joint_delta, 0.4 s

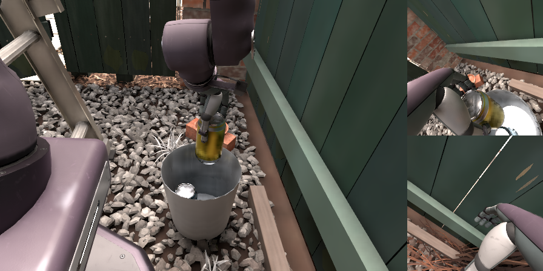R joints -46 18 -42 138 49 -12 -50, 456 -193 457, 0 0 -100, 100 0 0, 114, tips 15 -24 137, 21 109 141, 4 109 141, -13 110 136, -28 111 118. L joints 15 28 -19 135 43 -37 -17, 353 468 329, 0 0 -100, -47 -88 0, 60, tips 15 -4 140, 21 -79 141, 4 -78 141, -12 -72 136, -27 -74 121. Torso joints 87. Camera 276 -50 698, 9 80 -60, 100 -6 8

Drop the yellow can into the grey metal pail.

L508542520488494477528485t500496500i500505499m500503499r500500500l500500500
